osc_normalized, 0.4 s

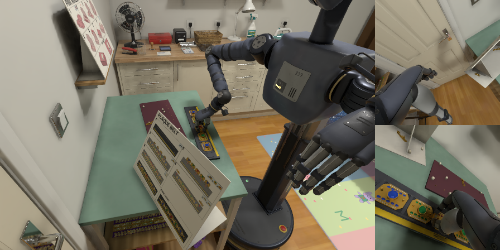R 333 -258 32, 0 0 -100, 97 -26 0, 2, tips 15 36 124, 16 59 125, 6 45 62, -10 42 56, -22 41 51. L 401 345 426, 0 0 -100, -100 0 0, 96, tips 15 12 123, 21 -106 124, 4 -106 125, -13 -107 122, -28 -104 102. Base. Camera 729 474 718, -31 -72 -62, -93 37 3

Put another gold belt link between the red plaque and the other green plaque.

[0.000, 0.000, -0.007, 0.000, 0.000, 0.000, 1.00, -0.003, -0.061, 0.017, -0.009, 0.053, 0.019, 0.000, 0.000, 0.000, 0.000, 0.000, 0.000, 0.000, 0.000, 0.000, 0.000, 0.000, 0.000, 0.000, 0.000, 0.000, -1.00, 0.000, 0.000, 0.000, 0.000, 0.000, 0.000, 0.000, 0.000, 0.000, 0.000, 0.000, 0.000, 0.000, 0.000, 0.000, 0.000, 0.000, 0.000]
